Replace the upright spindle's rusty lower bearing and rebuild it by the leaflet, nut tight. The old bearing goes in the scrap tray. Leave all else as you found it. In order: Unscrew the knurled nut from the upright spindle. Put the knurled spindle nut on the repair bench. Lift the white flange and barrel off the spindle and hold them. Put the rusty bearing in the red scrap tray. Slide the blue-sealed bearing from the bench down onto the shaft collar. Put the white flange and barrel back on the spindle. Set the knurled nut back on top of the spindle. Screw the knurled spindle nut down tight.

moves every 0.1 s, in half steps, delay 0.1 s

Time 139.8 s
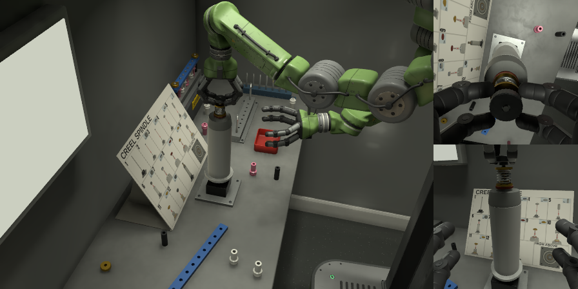C538 R537693529400509501501500600112t518436646i518564647m482564647r482436646e665672565 L500672528500600500600500509022t518520631i518481630m482482630r482519631e562634489

hold
L501498497
hold
Lt500496500i500502500m500502500r500497500
L502498499500502500500t500494500i500505500m500504500r500495500
L502498499500504500500r500495500
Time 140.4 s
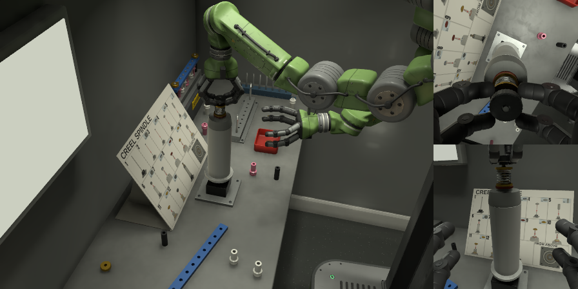C538 R537693529400509501501500600112t518436646i518564647m482564647r482436646e665672565 L500672528500600500599500512018t518516631i518483630m482483630r482517631e562634489

L504498498500506500500t500496500i500505500m500504500r500495500
L503500497500512500500t500502500i500505500m500504500r500495500
L501500497500548500500i500502500m500500501r500498500
L501500497500588500500t500500499i500502499m500502499r500497498
L503498497500606500500t500496498i500505497m500505497r500494496
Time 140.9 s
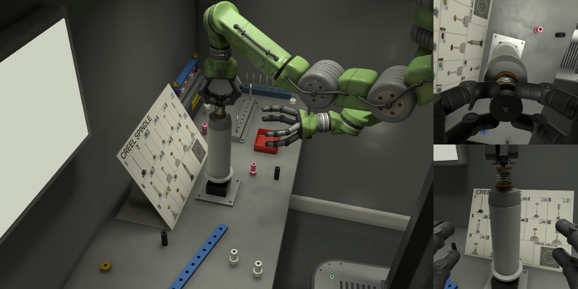C538 R537693529400509501501500600112t518436646i518564647m482564647r482436646e665672565 L500672528500600500597500476014t518516631i518487631m482486631r482513631e562633489

L503498497500610500500t500494497i500508495m500507496r500492495
L504498498500610500500
L504498498500610500500
L503496497500608500500
L503496497502610499500
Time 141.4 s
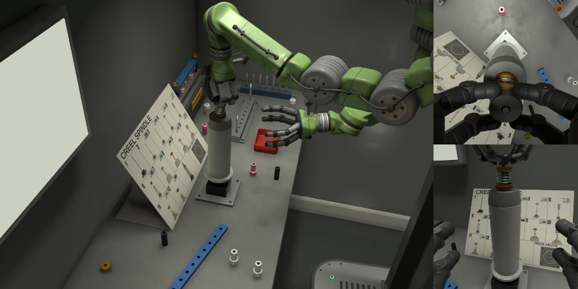C538 R536693529400509501501500600112t518436646i518564647m482564647r482436646e665672565 L500672528500600500529500404010t518513629i518487630m482488629r482511630e563629488

Re499502498 L503496497500610500500e503476497
L503496497500610500500
L503496497500610500500
L503496497501608502500
L503496497501610502500
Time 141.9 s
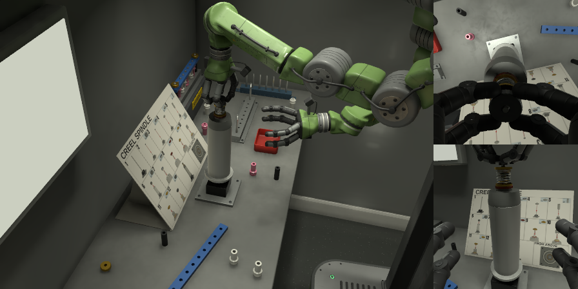C538 R537693529400509501501500600112t518436646i518564647m482564647r482436646e665672565 L500672529500600500434500425010t518513629i518487630m482488629r482511630e565624488

L503496497500610500500
L503496497500610500500
L502496495500610500500
L502496495500610500500e499492498
L502496495500610500500
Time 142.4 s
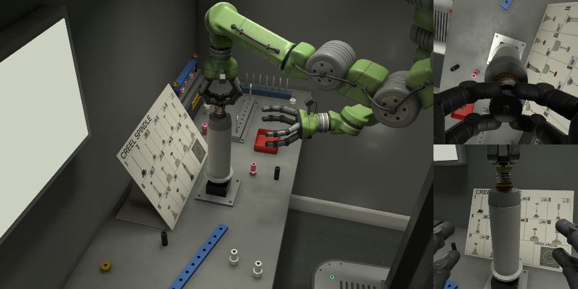C538 R537693529400509501501500600112t518436646i518564647m482564647r482436646e665672565 L500672529500600500402500519010t518513629i518487630m482489629r482511630e565620487

Re499500498 L500496496503610501500e497504499
L500496496503610501500
L500496496500610500500e498498501
L500496496500610500500e496500502
L501496497500610500500e498498501
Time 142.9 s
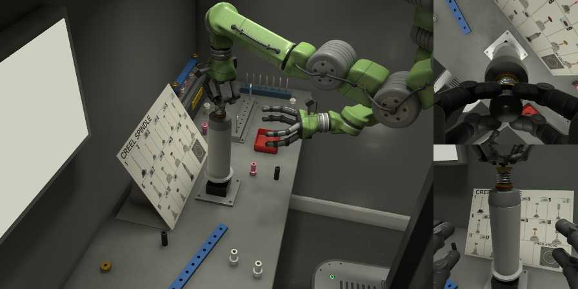C538 R537693529400509501501500600112t518436646i518564647m482564647r482436646e665672565 L501672528500600500465500594010t518513629i518487630m482489629r482511630e565620487

L501496497501610502500e498500501
L501496497501610502500e498504501
L501496497500610500500e496498502
L501496497500610500500
Re499498498 L501496497502602499500e497496499
